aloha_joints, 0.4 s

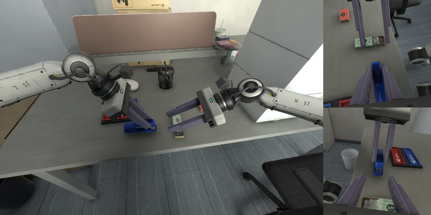R joints 70 57 -82 106 -50 46 -66, 437 -53 68, 0 87 -50, 100 0 0, 57. L joints 84 42 -82 108 -81 67 -25, 440 36 67, 2 -52 -86, -100 -3 0, 26. Torso joints 214. Base. Head -3 46. Camera 151 -5 434, 70 -3 -72, -5 -100 0
[1.460, 0.728, -1.430, 1.880, -1.412, 1.161, -0.433, 0.20, 1.227, 0.990, -1.428, 1.851, -0.879, 0.801, -1.145, 0.44, 0.214, 0.000, 0.000, 0.000, -0.050, 0.798]

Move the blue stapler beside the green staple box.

[1.419, 0.709, -1.452, 1.877, -1.448, 1.128, -0.455, 0.18, 1.228, 0.990, -1.430, 1.856, -0.882, 0.797, -1.139, 0.44, 0.214, 0.000, 0.000, 0.000, -0.051, 0.798]
